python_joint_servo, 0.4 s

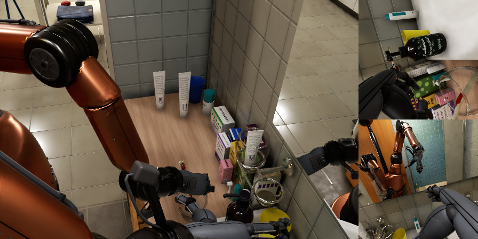R joints 27 15 -10 119 -82 -41 106, 496 -319 467, 44 75 -49, 86 -51 -1, 81, tips 12 -30 90, 18 110 90, 3 109 92, -11 108 91. L joints -39 85 -14 87 70 -49 -86, 544 -31 162, 32 67 -67, -90 43 1, 12, tips 14 -22 90, 15 -57 92, 5 -36 63, -8 -34 55. Torso joints 369. Camera 355 -568 860, 19 74 -65, 97 -24 1
right.servo_j([0.463, 0.254, -0.182, 2.072, -1.433, -0.721, 1.856])
right.gripper.move(0.081)
right.move_thumb(0.012, -0.030, 0.090)
right.move_index(0.018, 0.110, 0.090)
right.move_middle(0.003, 0.109, 0.092)
right.move_ring(-0.011, 0.108, 0.091)
left.servo_j([-0.680, 1.484, -0.245, 1.510, 1.219, -0.862, -1.507])
left.gripper.move(0.012)
left.move_thumb(0.014, -0.022, 0.090)
left.move_index(0.015, -0.057, 0.092)
left.move_middle(0.005, -0.036, 0.063)
left.move_ring(-0.008, -0.034, 0.055)
torso.move(0.369)

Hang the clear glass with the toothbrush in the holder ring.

right.servo_j([0.451, 0.269, -0.174, 2.122, -1.330, -0.704, 1.746])
right.move_thumb(0.012, -0.031, 0.089)
right.move_middle(0.003, 0.111, 0.091)
right.move_ring(-0.011, 0.111, 0.088)
left.servo_j([-0.668, 1.450, -0.247, 1.565, 1.178, -0.869, -1.402])
left.move_middle(0.005, -0.036, 0.062)
